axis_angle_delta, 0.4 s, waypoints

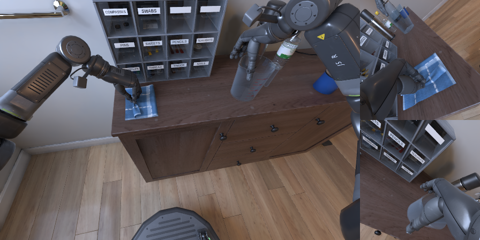R 540 -300 165, 0 0 -100, 100 0 0, 96, tips 15 -12 123, 21 106 124, 4 106 125, -13 107 122, -28 104 102. L 583 71 25, -1 -6 -100, -3 100 -6, 0, tips 14 -44 125, 22 -52 126, 4 -52 126, -13 -53 122, -29 -54 111. Camera 165 -17 439, 57 -14 -81, -19 -98 3

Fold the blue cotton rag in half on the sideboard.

right position: 0.0 0.0 0.0; rotation: -0.64 -0.76 -0.04 0.1
left position: -0.5 -0.7 0.6; rotation: -0.84 -0.54 -0.04 0.6; gripper: 4.3; thumb: 0.0 2.7 -0.1; index: -0.1 -2.4 -0.1; middle: 0.0 -2.5 -0.1; ring: 0.1 -2.4 -0.1; little: 0.2 -2.4 -0.1
